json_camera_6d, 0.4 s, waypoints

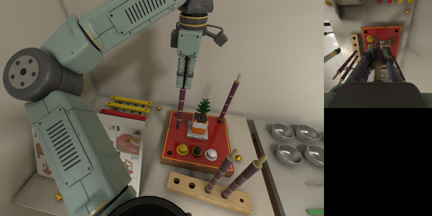R 69 -85 434, -1 72 69, 24 -67 70, 18. Base. Head -14 44. Camera 1346, 0 -72 -70
{"arm": {"position": [0.069, -0.085, 0.434], "rotation": [-0.971, -0.173, 0.167, 0.240, -0.669, 0.704], "gripper": 0.018}, "base": [0.000, 0.000, 0.000], "head": [-0.249, 0.772]}

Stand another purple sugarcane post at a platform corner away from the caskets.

{"arm": {"position": [0.077, -0.143, 0.554], "rotation": [-1.000, -0.023, 0.012, 0.025, -0.694, 0.719], "gripper": 0.011}, "base": [0.000, 0.000, 0.000], "head": [-0.249, 0.772]}
